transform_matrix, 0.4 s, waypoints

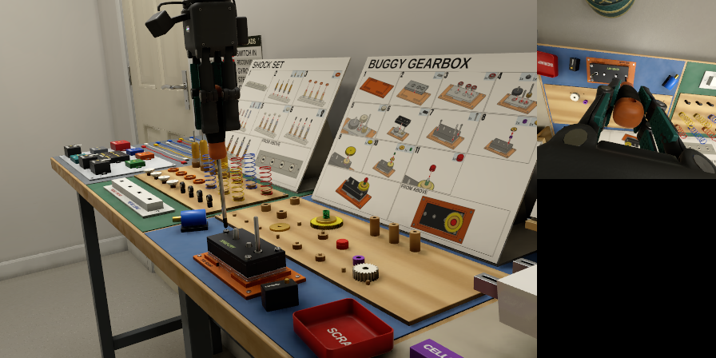R 729 -14 202, 0 1 -100, 50 87 1, 30. Camera 213 -556 291, 73 64 -24, 65 -76 -6
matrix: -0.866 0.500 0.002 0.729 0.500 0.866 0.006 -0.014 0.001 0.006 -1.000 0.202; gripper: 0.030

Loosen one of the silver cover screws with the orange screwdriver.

matrix: -0.603 0.797 0.004 0.729 0.797 0.603 0.003 -0.014 0.000 0.005 -1.000 0.197; gripper: 0.021
